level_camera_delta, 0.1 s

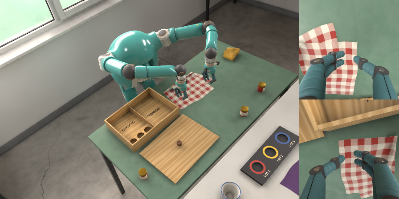R 42 1290 1221, -1 100 3, -54 -3 84, 22, tips 0 -19 144, 12 19 146, -12 20 146. L 241 1290 1349, -1 100 1, 54 2 -84, 21, tips 0 19 144, 12 -19 145, -12 -20 146. Base. Camera 1368, -10 72 68, 99 13 0

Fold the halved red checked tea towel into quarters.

R500500498499497500504t500497501i500502501m500501501 L500500500500498500505t500503501i500497501m500499501 B500500500
